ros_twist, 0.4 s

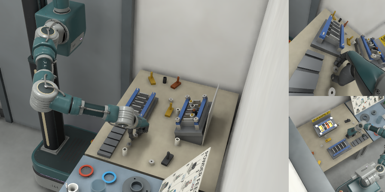R 531 -248 17, 0 0 -100, 27 96 0, 32, tips 15 23 124, 23 70 125, 6 70 126, -10 40 66, -22 39 60. Base. Camera 909 -1338 1170, -24 74 -63, 94 34 5

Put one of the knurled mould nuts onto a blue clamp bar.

twist: {linear: {x: 0.000, y: 0.000, z: 0.000}, angular: {x: 0.00, y: 0.00, z: 0.00}}
gripper: {position: 0.020}
thumb: {thumb_x: 0.000, thumb_y: 0.016, thumb_z: 0.000}
index: {index_x: 0.000, index_y: -0.018, index_z: 0.000}
middle: {middle_x: 0.000, middle_y: -0.022, middle_z: 0.000}
ring: {ring_x: 0.000, ring_y: 0.000, ring_z: 0.000}
little: {little_x: 0.000, little_y: 0.000, little_z: 0.000}
cmd_vel: {linear: {x: 0.000, y: 0.000}, angular: {z: 0.000}}
